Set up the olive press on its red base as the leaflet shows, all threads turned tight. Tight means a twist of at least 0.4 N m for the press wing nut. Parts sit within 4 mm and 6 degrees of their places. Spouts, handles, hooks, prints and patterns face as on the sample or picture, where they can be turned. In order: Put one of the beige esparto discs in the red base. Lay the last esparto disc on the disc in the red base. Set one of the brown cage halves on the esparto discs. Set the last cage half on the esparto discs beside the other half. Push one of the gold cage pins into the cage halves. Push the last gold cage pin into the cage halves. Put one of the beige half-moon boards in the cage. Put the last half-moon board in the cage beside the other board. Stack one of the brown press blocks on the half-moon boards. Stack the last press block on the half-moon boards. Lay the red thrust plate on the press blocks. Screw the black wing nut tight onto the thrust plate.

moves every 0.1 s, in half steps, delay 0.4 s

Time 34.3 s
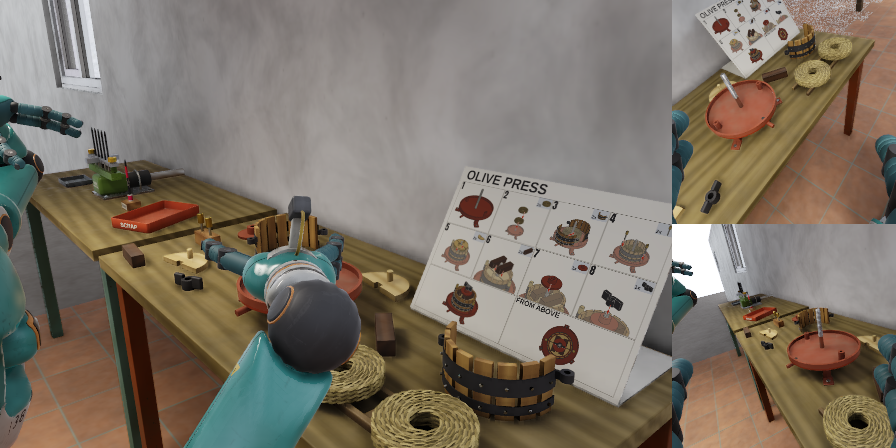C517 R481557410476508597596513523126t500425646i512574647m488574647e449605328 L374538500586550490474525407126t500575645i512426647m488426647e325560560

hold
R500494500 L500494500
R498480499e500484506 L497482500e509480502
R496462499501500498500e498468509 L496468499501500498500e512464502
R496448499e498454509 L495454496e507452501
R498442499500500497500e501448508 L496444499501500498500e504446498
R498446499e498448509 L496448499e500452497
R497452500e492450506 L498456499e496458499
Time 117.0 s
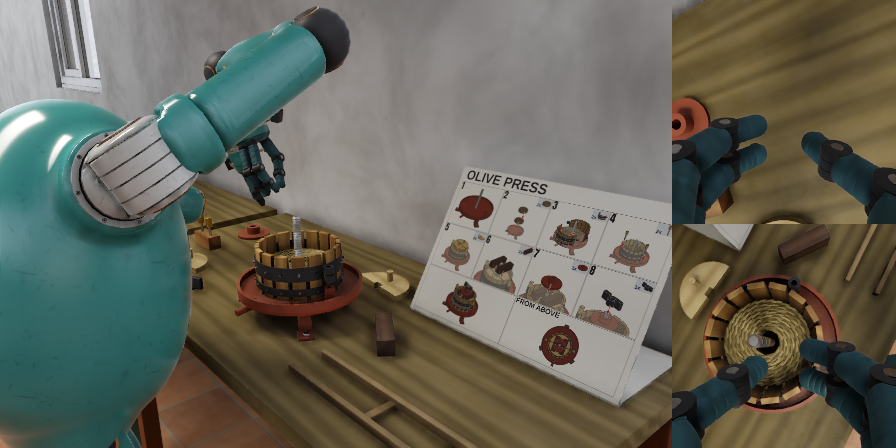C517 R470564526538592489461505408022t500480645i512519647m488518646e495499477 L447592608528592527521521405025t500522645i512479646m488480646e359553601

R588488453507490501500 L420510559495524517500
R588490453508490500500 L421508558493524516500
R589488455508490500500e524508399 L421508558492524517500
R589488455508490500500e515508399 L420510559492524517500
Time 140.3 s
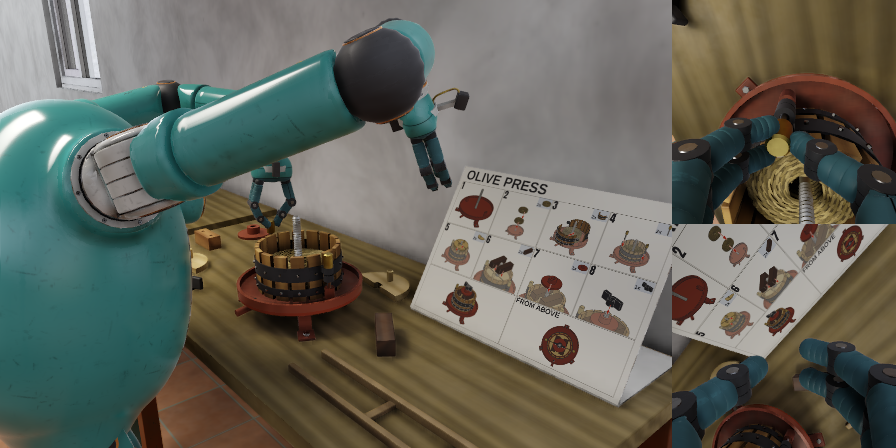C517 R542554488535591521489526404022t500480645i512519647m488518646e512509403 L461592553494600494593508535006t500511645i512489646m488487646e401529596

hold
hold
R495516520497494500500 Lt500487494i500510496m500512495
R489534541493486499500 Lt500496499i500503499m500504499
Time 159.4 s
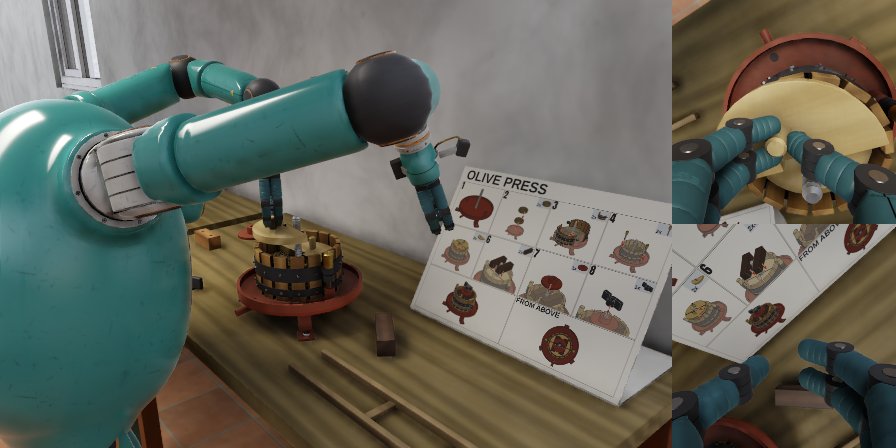C517 R544573488535591521499523403020t500481645i512518646m488518647e514515402 L465582524501600491486509599001t500509645i512490646m488492646e415515585

L509522508
L504532504
L501542501
L500540500
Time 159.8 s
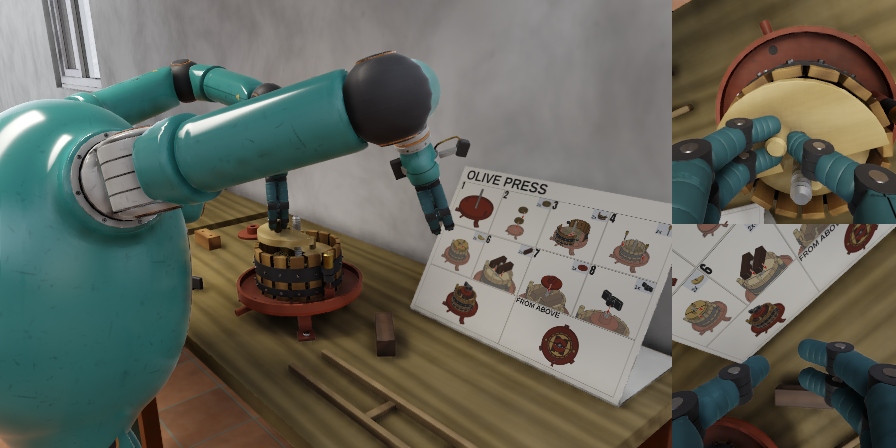C517 R544573488535591521499522403020t500481645i512518646m488518647e514515402 L468585527501599489479511597001t500509645i512490646m488492646e414518586

L500534500
L500526500500500500500
L500522500
L500514500
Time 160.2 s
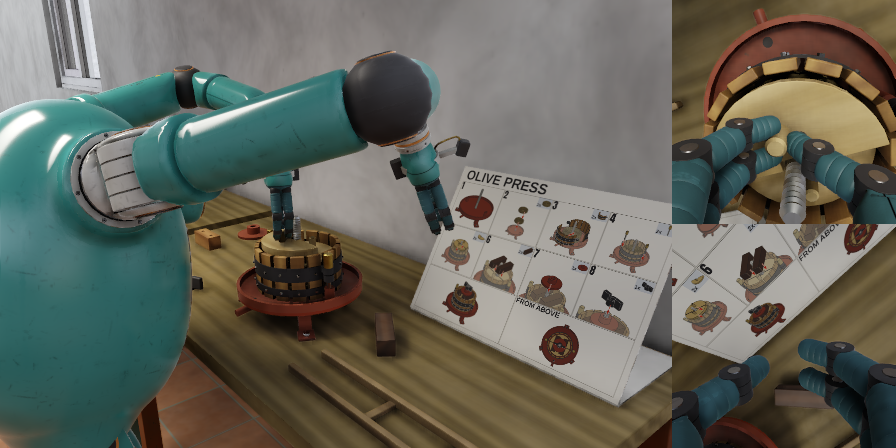C517 R543573488535591521499523403020t500481645i512518646m488518647e514515402 L469592528501599489478511597001t500509645i512490646m488492646e415522586

hold
L500500500
hold
R500502500t500495500i500505500m500505500 Lt500490495i500512495m500507497
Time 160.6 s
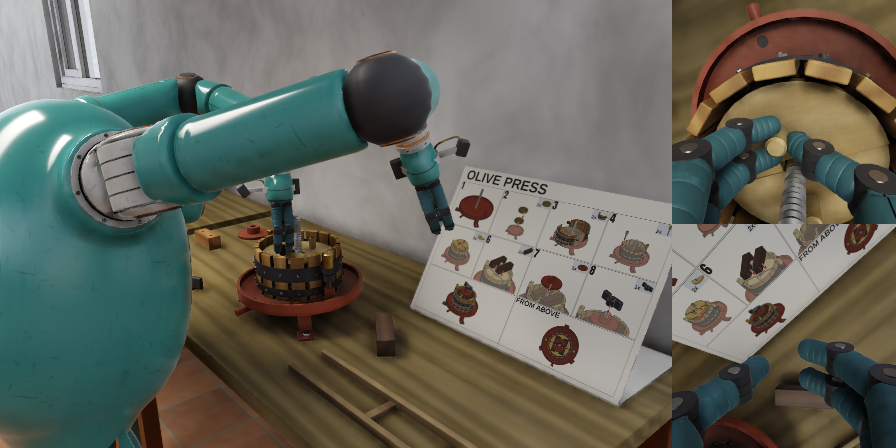C517 R543573488535591521499523403020t500481645i512518646m488518647e514515402 L469598528501599489478511597001t500509645i512490646m488492646e416525586

R496508499500492500500t500487500i500513500m500513500 Lt500496498i500504498m500502499
R490516496497482500500t500487500i500513500m500513500 Lt500501500i500499500m500499500
R486524495494472500500 Lt500502500i500498500m500498500
R483528495493466499500 Lt500503500i500497500m500497500
R480532495494464497500 Lt500504500i500496500m500495500
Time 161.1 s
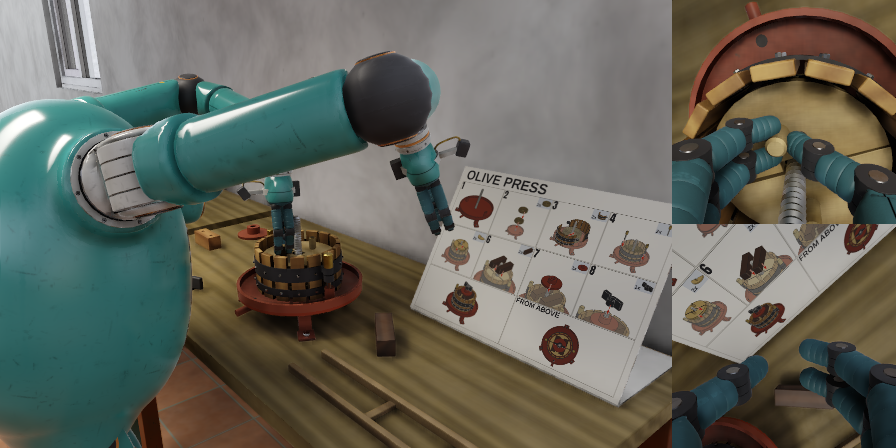C517 R543573488535591521500523403025t500478645i512520646m488520647e514515402 L469599528501599489478511597002t500509645i512490646m488492646e416526586

R480532495496462499500 Lt500507500i500494500m500492500
R480532495496462499500
R483530495496462499500 L500496500i500498500
R481532494496462499500 L500478503t500501501m500498501
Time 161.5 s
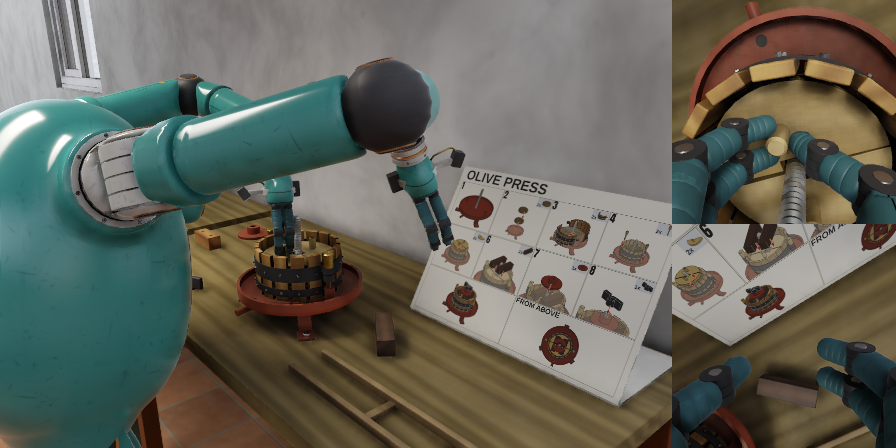C517 R539580487530592525524518405047t500467645i512531646m488531647e513517399 L469599528501599489478511597009t500513645i512486646m488488646e416526586

R480532495497462497500 L500454506
R480532495498464496500 L499438510501504499500e486458500
R483532495498464496500 L496432516503510497500
R481532494498462496500 L492434529508518494500
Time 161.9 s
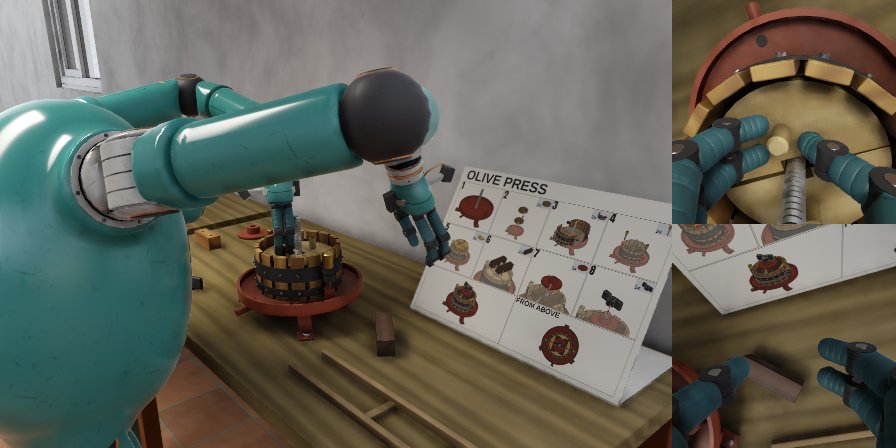C517 R536586486524593528548514413048t500467645i512532646m488532647e513518397 L469598528501599489478511597020t500519645i512481646m488482646e416525586

R481532494498462496500e497502492 L490442543514526491500
R480532495500462494500 L491450557515530490500
R481530496500462494500 L491462565515530490500
R481532494500464494500 L491474577517530491500
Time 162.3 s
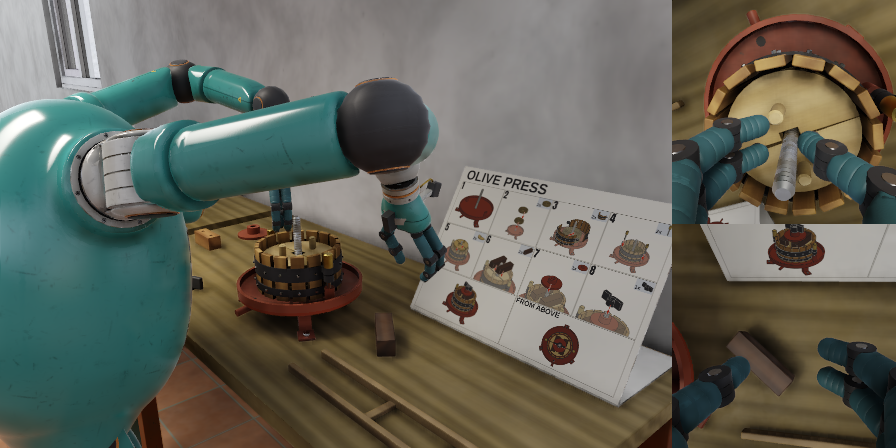C517 R532593485518593532570511430048t500467645i512532646m488532647e512520395 L469585531503600490484510598020t500518646i512482646m488482647e413518586

R481532494503464494500 L491484585517530491500
R480534495503462494500 L490494592517528494500
R480532495503462494500 L488502598517528494500
R481530496504464493500 L483514600518528495500
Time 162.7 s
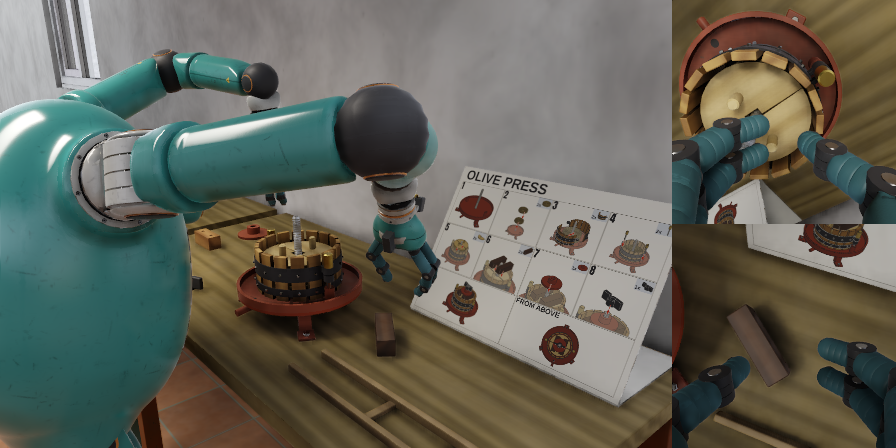C517 R527600484511593536588508452048t500467645i512532646m488532647e512522393 L467575544510600500506499600020t500518646i512482646m488482647e404512590

R483530495504466493500 L478520597520528494500
R486526495503472494500 L473526593518528495500
R490518496501480496500 L470532590518526495500e435510513
R494510497500490497500 L466538586520526497500
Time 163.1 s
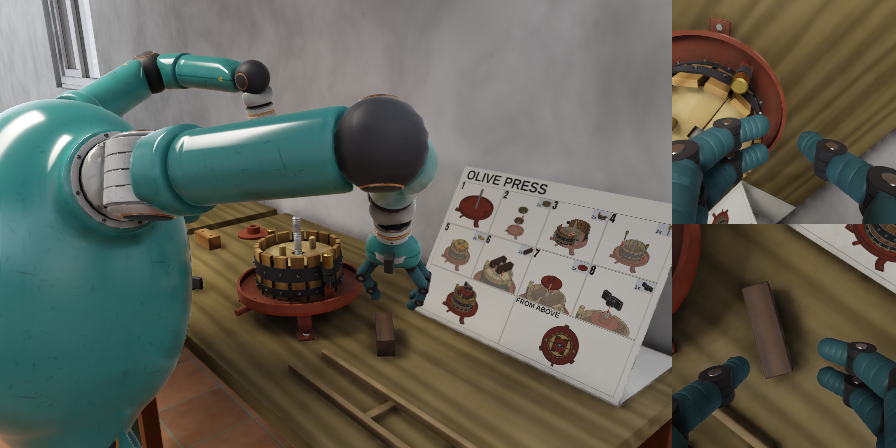C517 R523607483505592540598504479048t500467645i512532646m488532647e512524392 L465574564516598510527486595020t500518646i512482646m488482647e392513595

L462542585518526498500
L460544581518524498500
L461544573518522498500
L466536556514516500500
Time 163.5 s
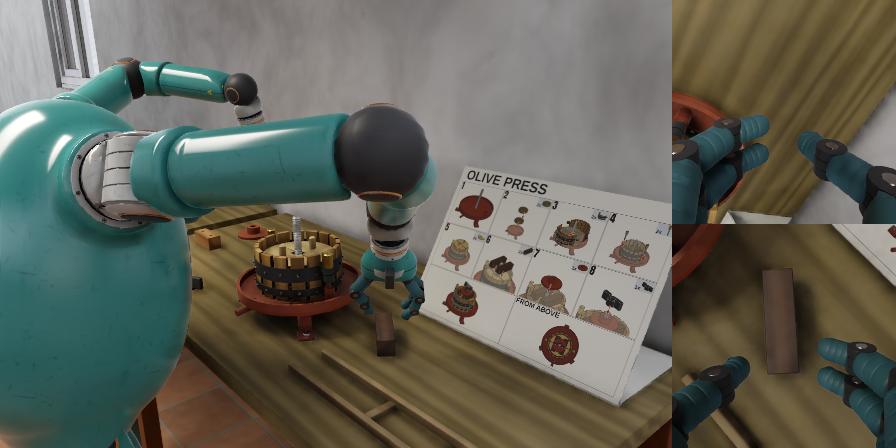C517 R520612482501591542600500497048t500467645i512532646m488532647e512526391 L459580585523596519544473585020t500518646i512482646m488482647e378516599

L476528540510512501500
L488514522506506500500
hold
hold
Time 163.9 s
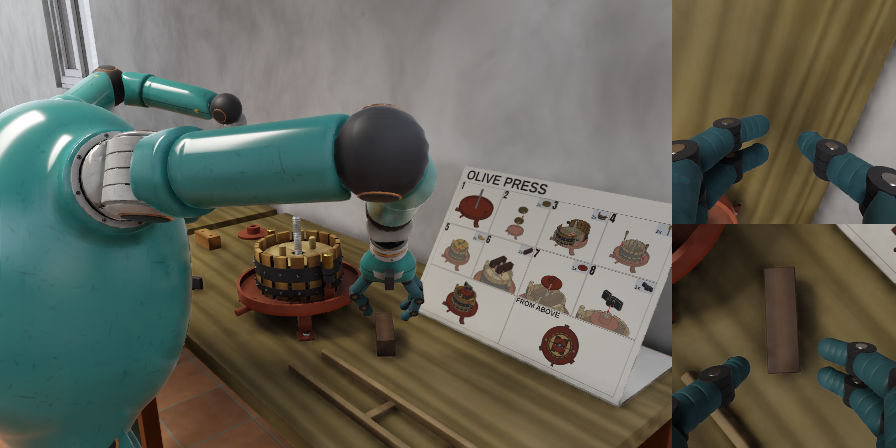C517 R520612482501591542600500498048t500467645i512532646m488532647e512527391 L451589601528592527558462572020t500518646i512482646m488482647e364520601

hold
R499520510500498500500
R499540518500496500500
R498548523e519524532
R499544521501498501500e517522532
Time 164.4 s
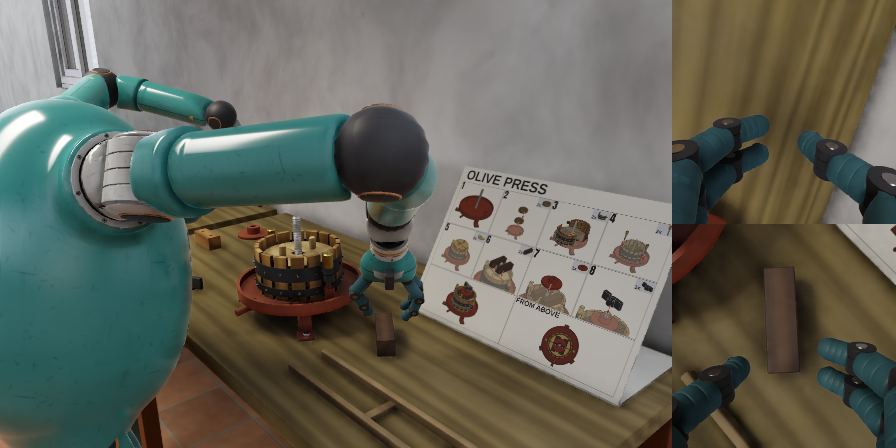C517 R520612482501591542600500497048t500467645i512532646m488532647e512527391 L449592605529591529560459568020t500518646i512482646m488482647e360521601

R501540520
R499532516
R499520507
hold
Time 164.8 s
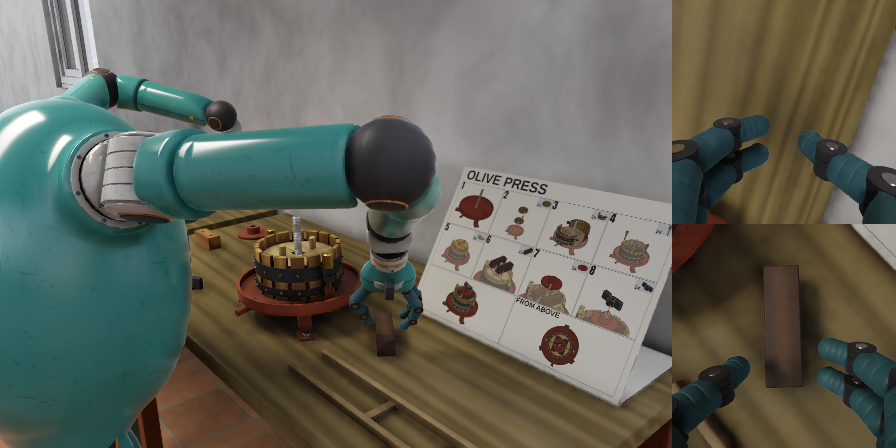C517 R520619485500591542600500499048t500467645i512532646m488532647e514530395 L449592605529591529560459569020t500518646i512482646m488482647e360521601

hold
hold
Rt500504500i500495500m500495500
hold
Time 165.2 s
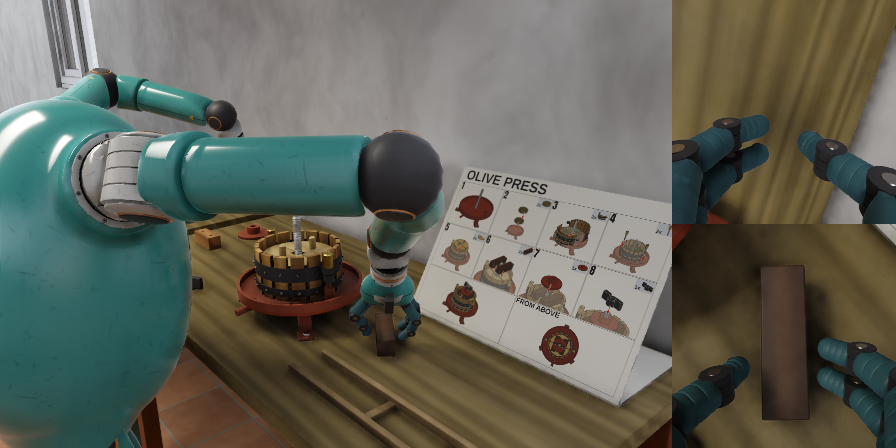C517 R519626489499591542600501500048t500467645i512532646m488532647e517534400 L449592605529591529560459569020t500518646i512482646m488482647e360521601

Rt500504500m500495500
Rt500504500i500495500m500495500
Rt500504500m500495500
Rt500504500i500496500m500495500
Rt500504500i500496500m500495500
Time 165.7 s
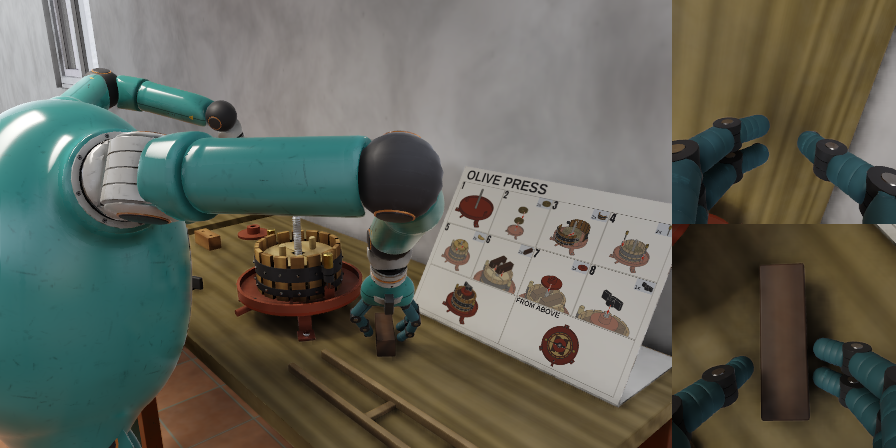C517 R520626489500591542600501500041t500470645i512528646m488528647e517534400 L449592605529591529560459569020t500518646i512482646m488482647e360521601

Rt500504500i500496500m500495500
Rt500500501i500501500m500499500
Rt500512496i500492497m500491497
Rt500525490i500482494m500481493
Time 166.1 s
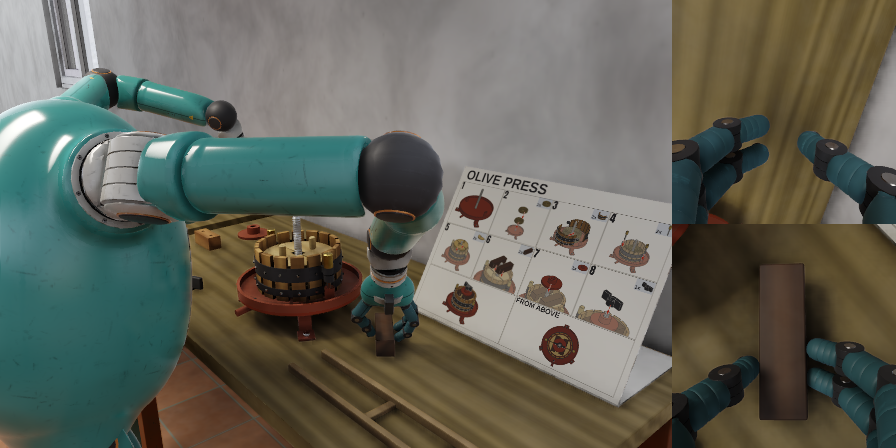C517 R520626489500591542600501500032t500474645i512523646m488522647e517534400 L449592605529591529560459569020t500518646i512482646m488482647e360521601

Rt500533483i500475490m500474489
R500486500m500474489
R499462501i500475490m500473488
R496436507499508499500t500530485i500477491m500472487
R486416517497520500500t500529486m500471487
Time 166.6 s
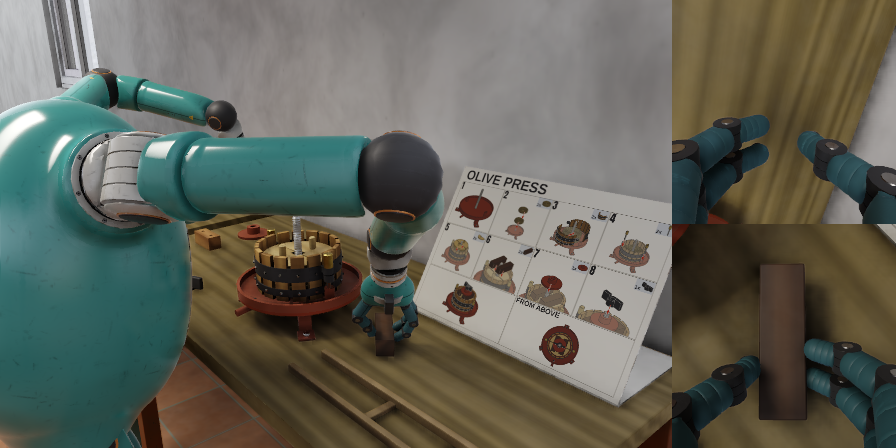C517 R520626489500591542600501500028t500476645i512522646m488521647e517534400 L449592605529591529560459569020t500518646i512482646m488482647e360521601

R478404523496530502500
R468400528494534503500e499458521
R460402534494536500500e505458532
R450410538497538500500e509464546
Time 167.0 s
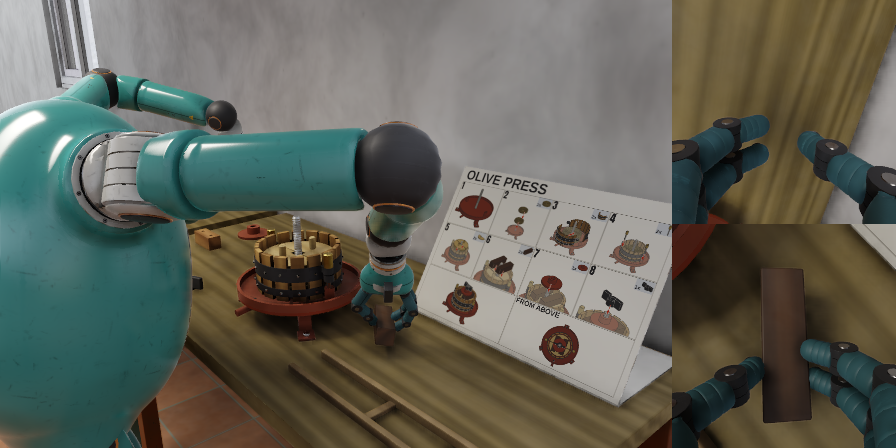C517 R519616490502591542600500495025t500479644i512520645m488522647e515529398 L449592605529591529560459569020t500518646i512482646m488482647e360521601

R439424542499538501500
R429434546499538501500
R422454551497540500500
R421474558500540500500
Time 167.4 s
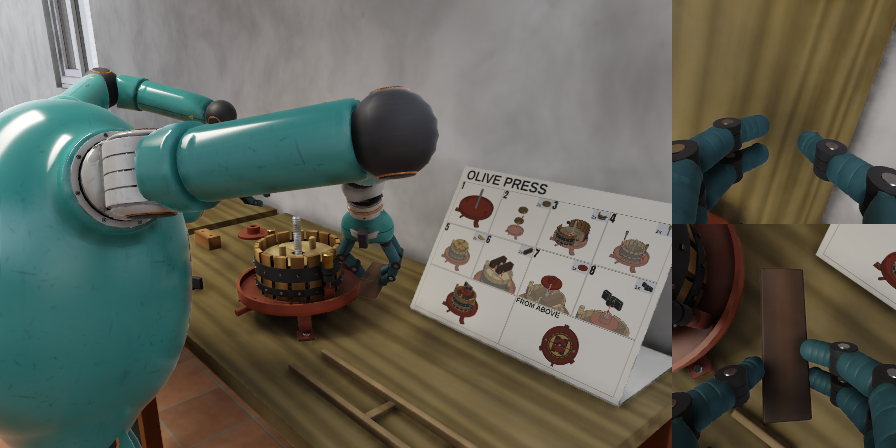C517 R513597495511592538596500473025t500479644i512519646m488522647e516522402 L449592605529591529560459569020t500518646i512482646m488482647e360521601

R424490563503538497500e499486639
R429504565503538497500e486490643
R438512560504534498500e477498627
R452514548504526498500
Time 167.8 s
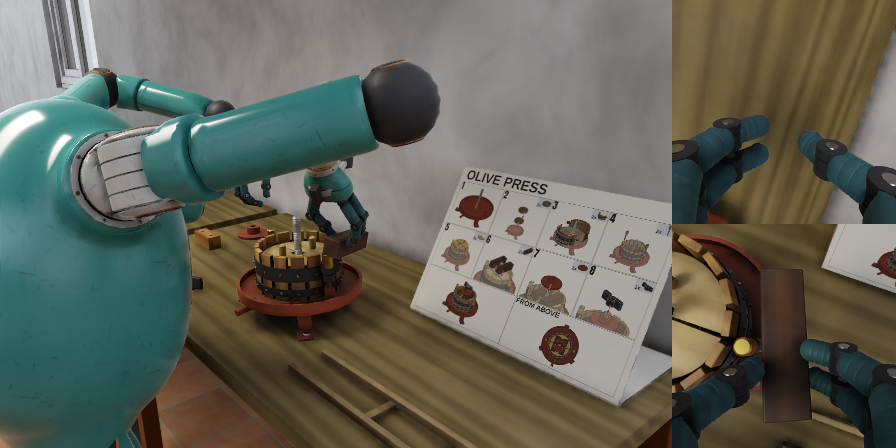C517 R499583504521592532585499447025t500479644i512519646m488522647e519517420 L449592605529591529560459569020t500518646i512482646m488482647e360521601

R470510529503516500500
R488506510
hold
hold
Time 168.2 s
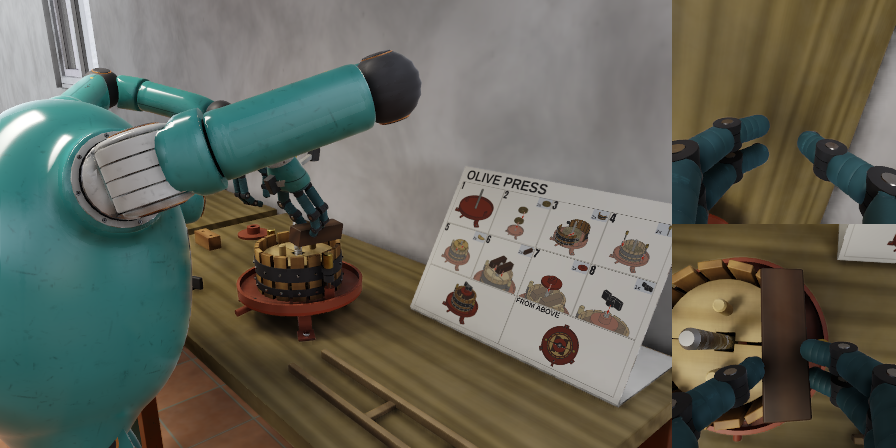C517 R484583518531591527567499426025t500479644i512519646m488522647e516515449 L449592605529591529560459569020t500518646i512482646m488482647e360521601

Rt500528487m500470486
R499502501500500497500
R496504504498500493500
R495504506497500489500
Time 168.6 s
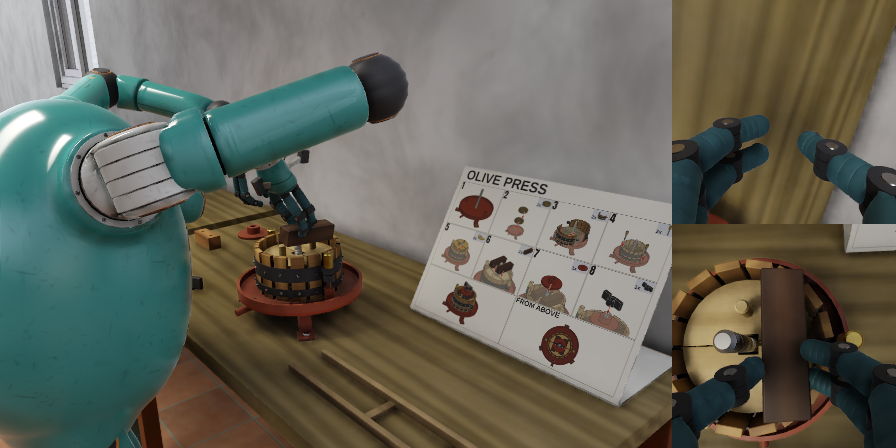C517 R480584522533591526562500421025t500479644i512519646m488522647e514516457 L449592605529591529560459569020t500518646i512482646m488482647e360521601

R496504507498500487500
R496506507498500487500
R496508504497500489500
R494516503495500490500
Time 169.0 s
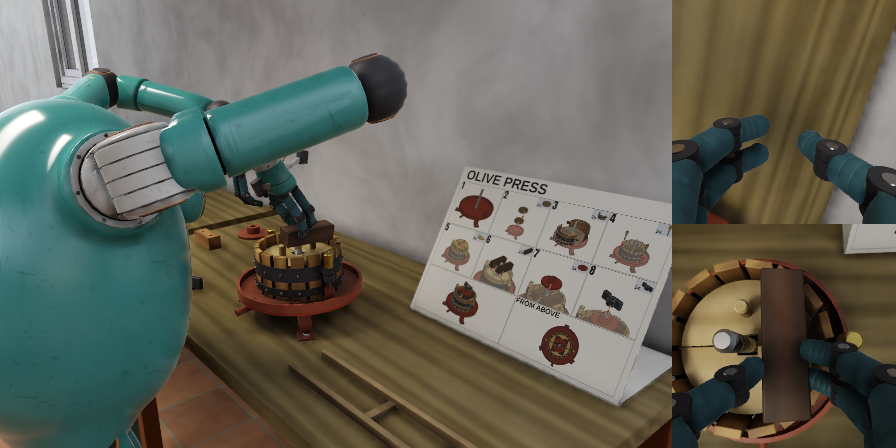C517 R480585522535590526562498421025t500479644i512519646m488522647e513516458 L449592605529591529560459569020t500518646i512482646m488482647e360521601

R494530503497500494500
R497536503500500497500
R499532501
R500522500
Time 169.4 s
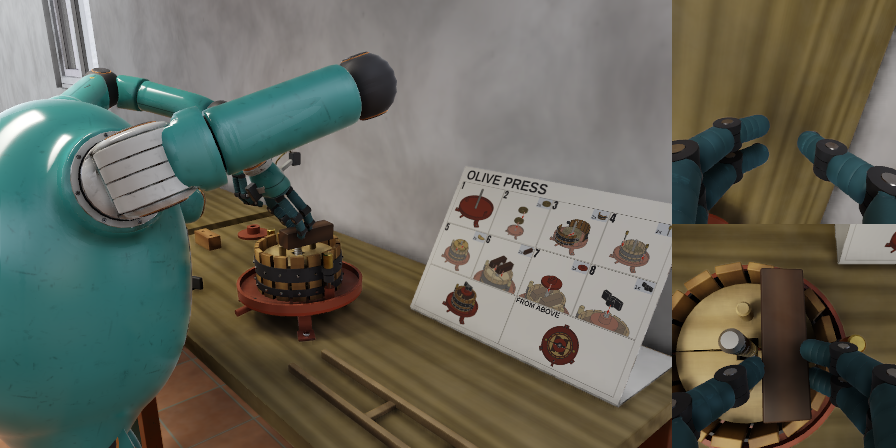C517 R479586523543587524561491421025t500479644i512519646m488522647e510515465 L449592605529591529560459569020t500518646i512482646m488482647e360521601

hold
R500502500
hold
hold
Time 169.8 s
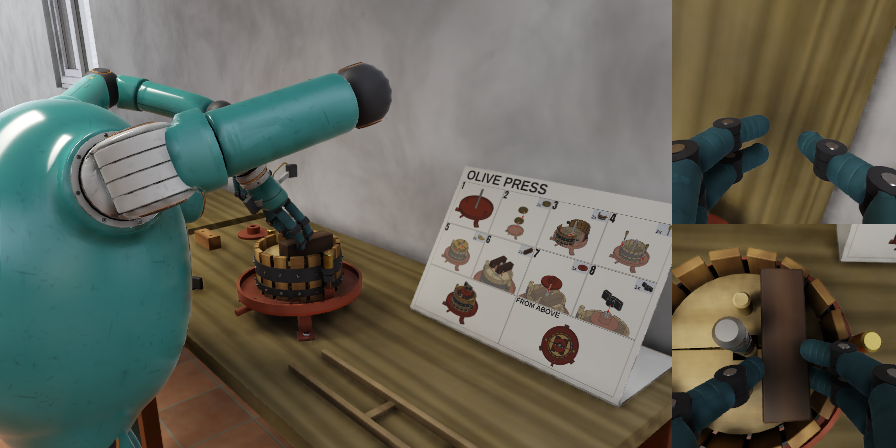C517 R478592524546586523561489422025t500479644i512519646m488522647e509520469 L449592605529591529560459569020t500518646i512482646m488482647e360521601

Rt500515495i500488496m500484494
Rt500501500i500499500m500499500
Rt500499500i500502500m500501500
Rt500498500i500503500m500502500
R500502500t500498499i500504500m500502499
hold
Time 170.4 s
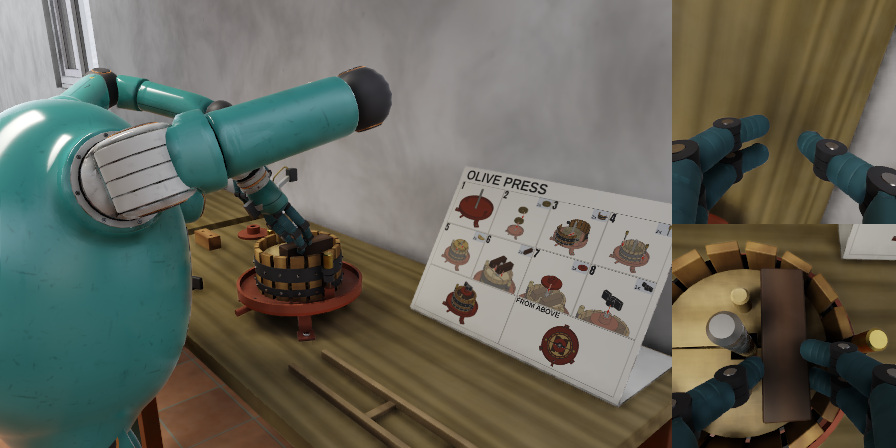C517 R478594524546586523561489422025t500479644i512519646m488522647e509520469 L449592605529591529560459569020t500518646i512482646m488482647e360521601

Rm500501500
hold
R496490499
R487476493
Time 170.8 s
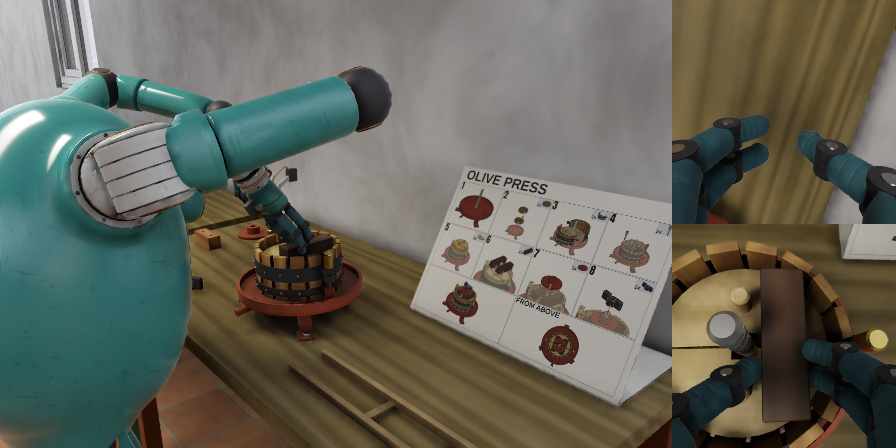C517 R478594524546586523561489422031t500476644i512522645m488525647e509520469 L449592605529591529560459569020t500518646i512482646m488482647e360521601

R481460491t500500501i500501500m500502500
R477450489t500499502i500502501m500501500
R481440491t500498502i500502501
R490434493i500502501
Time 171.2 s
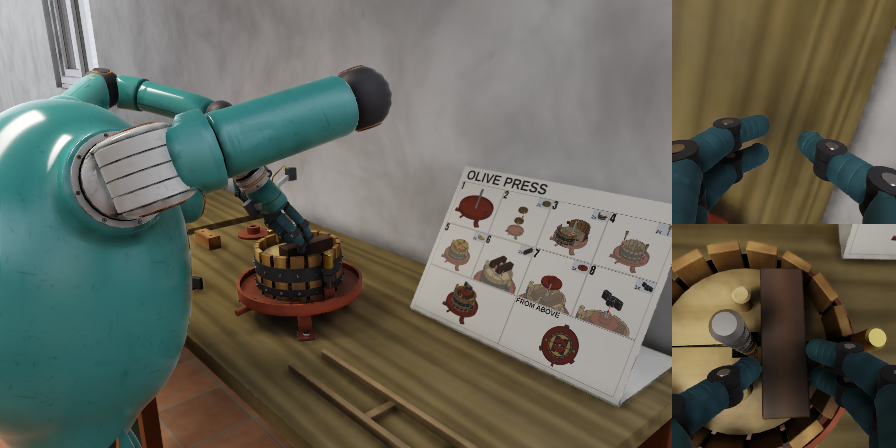C517 R478592524546586523561489422033t500475643i512523646m488526647e509520469 L449592605529591529560459569020t500518646i512482646m488482647e360521601

R494436497e491454486
R500448500t500499500i500501500
R500468500
R500486500
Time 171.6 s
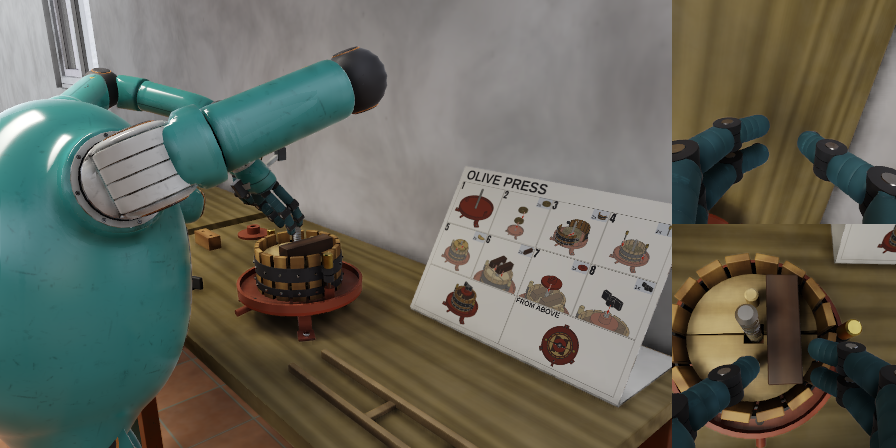C517 R473581522546586523561489422035t500473645i512525646m488527647e508514469 L449592605529591529560459569020t500518646i512482646m488482647e360521601

hold
hold
hold
B500502503
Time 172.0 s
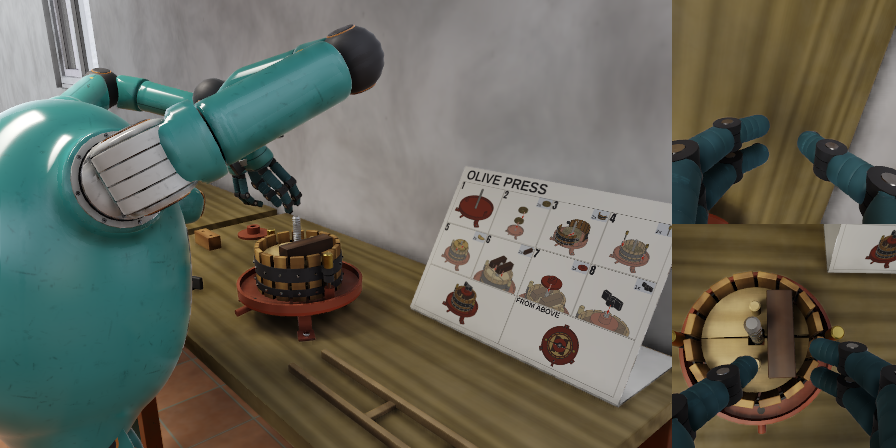C517 R473571521546586523561489422037t500472645i512526647m488527647e506506466 L449592605529591529560459569020t500518646i512482646m488482647e360521601

B501508511
B502515522
R497500506499500499500 B502523533
B502528541
R497500503 B502531545
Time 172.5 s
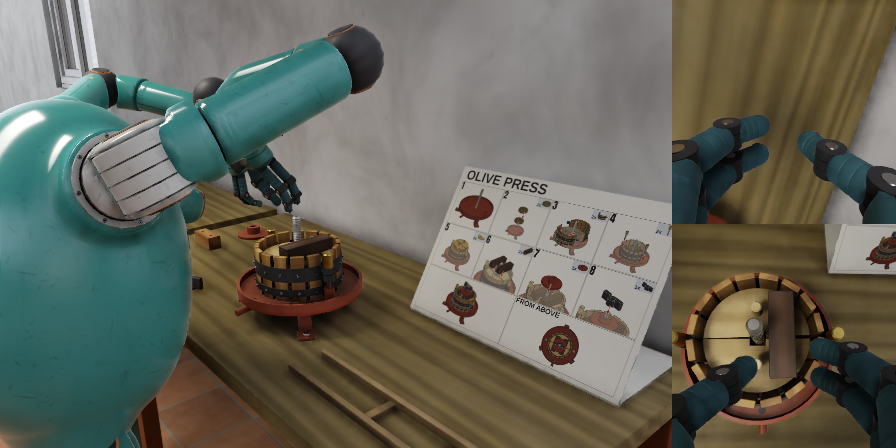C517 R473571522545586524561489422037t500472645i512526647m488527647e506506466 L448592606529591529560459569020t500518646i512482646m488482647e360521601

B503531545
B503529542
B502524535
B501517526
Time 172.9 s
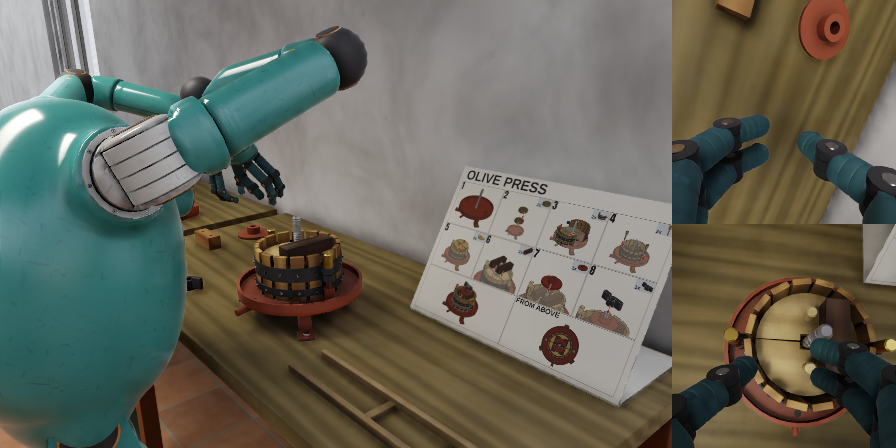C517 R461571538543586528569488429037t500472645i512526647m488527647e501506484 L428592619526591532552459575020t500518646i512482646m488482647e343521604

B501509514
hold
hold
hold
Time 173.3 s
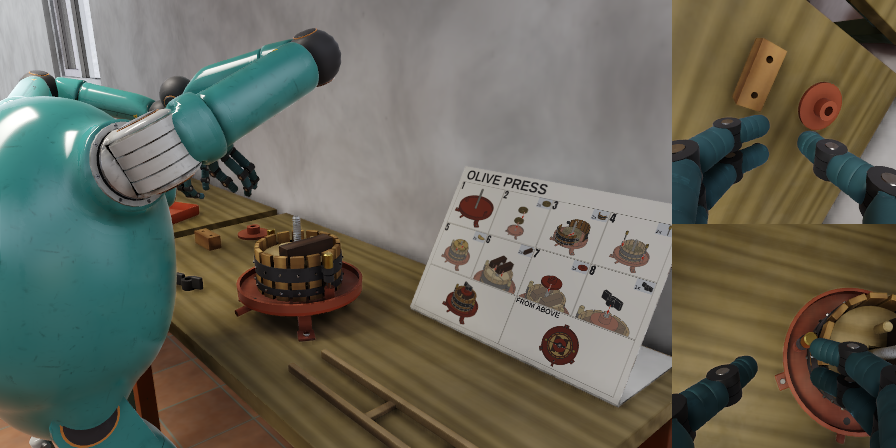C517 R445572555540586532577488437037t500472645i512526647m488527647e491506507 L403592632522591534543460581020t500518646i512482646m488482647e319521607

hold
hold
hold
hold
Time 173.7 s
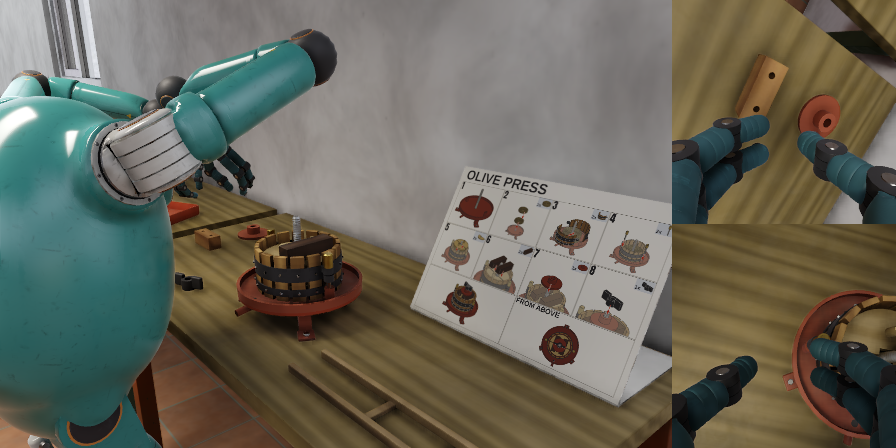C517 R444571557539586533578488438037t500472645i512526647m488527647e489506511 L401592632521591535542459581020t500518646i512482646m488482647e315521607

E497500
E481500
E453500
E419500
E392500
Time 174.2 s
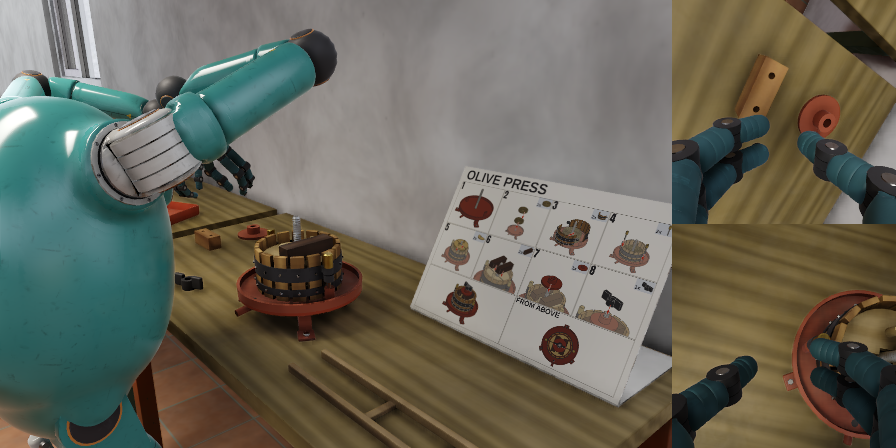C517 R444571557539586533578488438037t500472645i512526647m488527647e489506511 L400592632521591535542459581020t500518646i512482646m488482647e315521607

E380500
E387500
E411500
E446500
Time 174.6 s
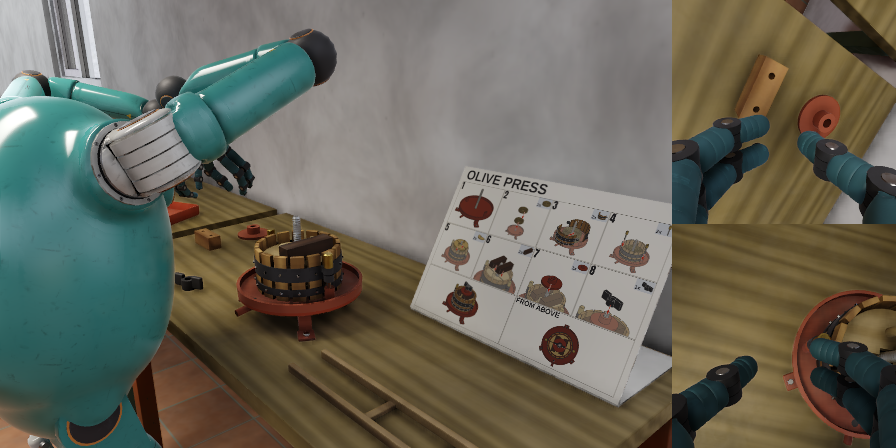C517 R444571557539586533578488438037t500472645i512526647m488527647e489506511 L400592632521591535542459581020t500518646i512482646m488482647e315521607

hold
hold
hold
hold
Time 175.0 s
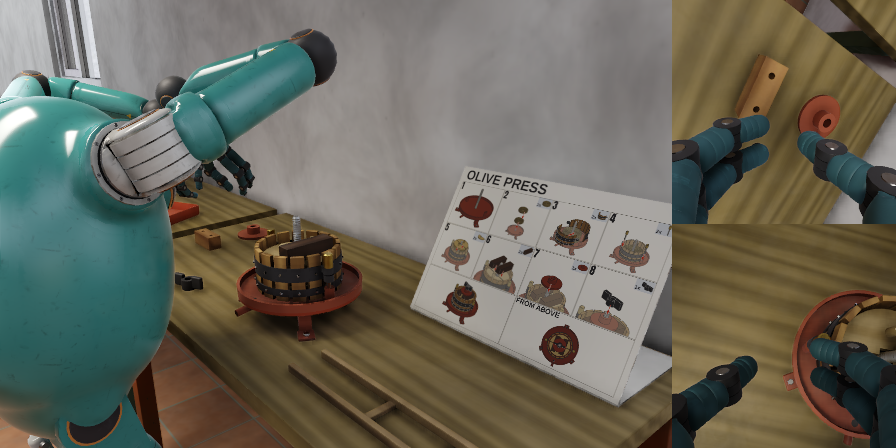C517 R444571557539586533578488438037t500472645i512526647m488527647e489506511 L400592632521591535542459581020t500518646i512482646m488482647e315521607

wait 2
R522500489501508502500 L485508488500506506500t500505500i500496500m500496500
R547498478505516505500 L468518473498512514500t500514500i500487500m500487500
R572498465506524510500 L453528460496516522500
R586498459508528510500 L441534451497520526500
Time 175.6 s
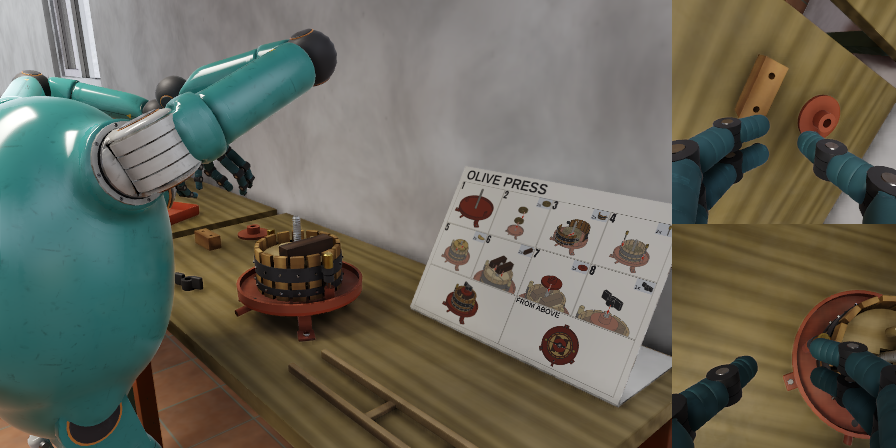C517 R444571557539586533578488439037t500472645i512526647m488527647e489506511 L400592632521591535542459581020t500518646i512482646m488482647e315521607

R593500455508530510500 L436538445497524528500
R593500455508530510500e552508392 L436538447495524528500
R594502453508530510500e543508387 L436538447493524527500
R594504453508530508500e534512389 L436538447493524527500
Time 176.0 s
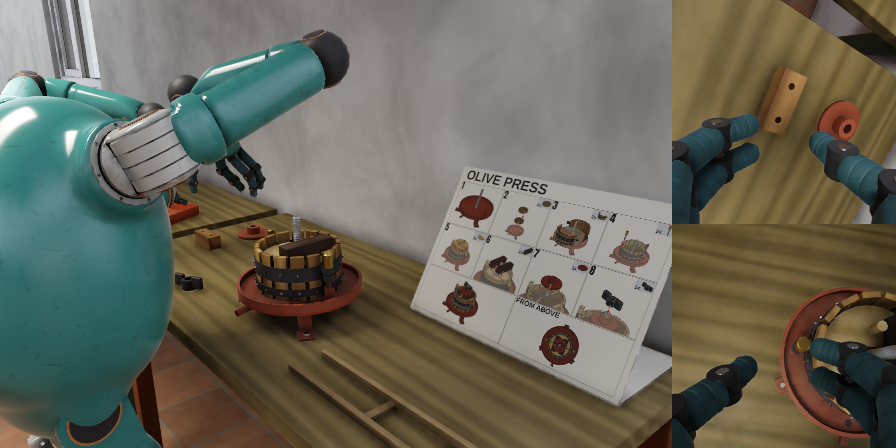C517 R455571551539587531569495428037t500472645i512526647m488527647e500508498 L392596626513594532554466577042t500530646i512471646m488471647e311521605

R594510453506530508500e525516391 L438538446491524527500
R594510453506528508500e515516390 L441534451491522525500
R592512452507526506500e506512394 L451528460492516521500
R588520449507526506500e498512402 L465522470494512515500
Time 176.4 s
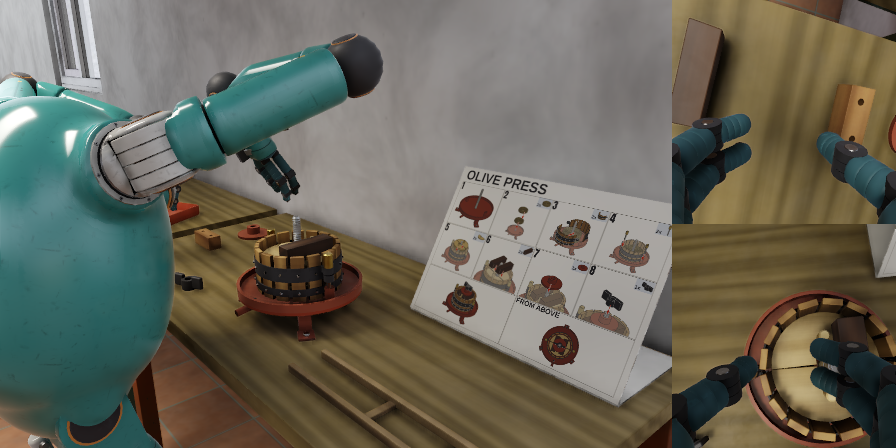C517 R473571543538588528554503416037t500472645i512526647m488527647e508509479 L380603616502596528571479568046t500532646i512469646m488469647e308522604

R588520451507524506500 L483510485496508507500
R590524452507522506500 L493504496
R590528452505524505500
R589526454505524505500
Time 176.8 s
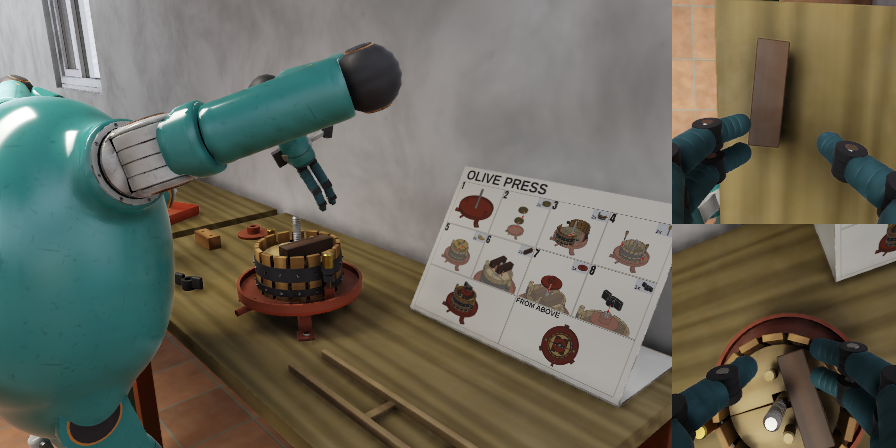C517 R493574532538589525535511407037t500472645i512526647m488527647e512513456 L367611605488597523583497556046t500532646i512469646m488469647e306524603

R589526456507524506500
R591526456507526506500
R593526457507528506500
R592526459507528504500
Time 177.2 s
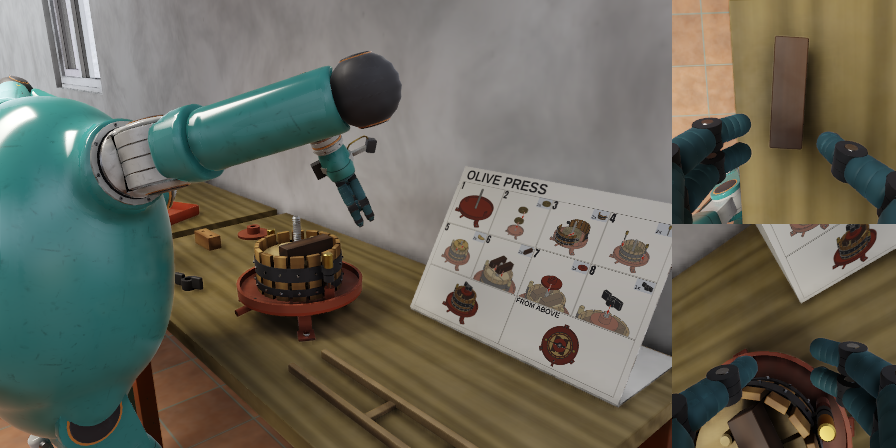C517 R513579521538590522517516403037t500472645i512526647m488527647e509515437 L364612603486597522585500553046t500532646i512469646m488469647e306524603

R590526460507528504500
R584526465505526503500
R570520471505522503500
R551514479503516503500
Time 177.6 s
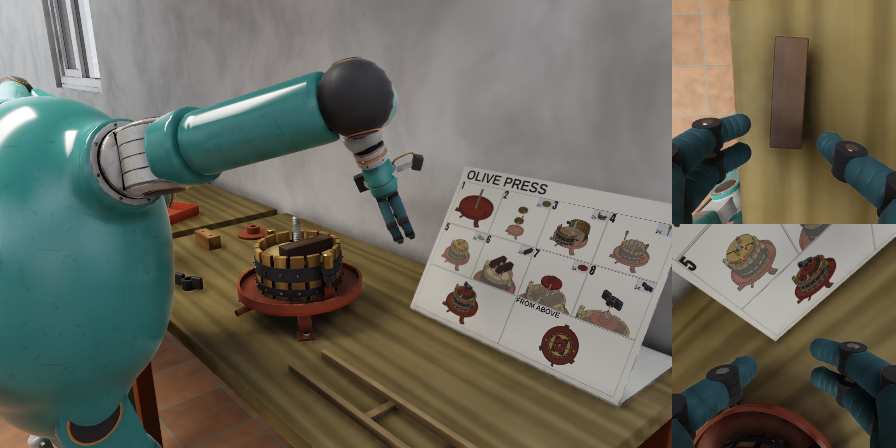C517 R532585511537591519497522402037t500472645i512526647m488527647e506516427 L364612603486597522585500553046t500532646i512469646m488469647e306524603

R526508488502510501500
hold
hold
hold
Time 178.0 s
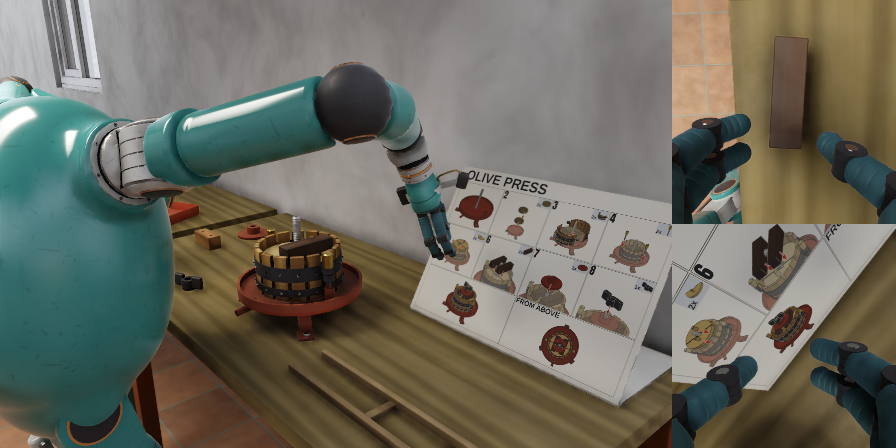C517 R550590504538591516478526406037t500472645i512526647m488527647e506518426 L364612603486597522585500553046t500532646i512469646m488469647e306524603

hold
L498522506
L497542512
L494550513
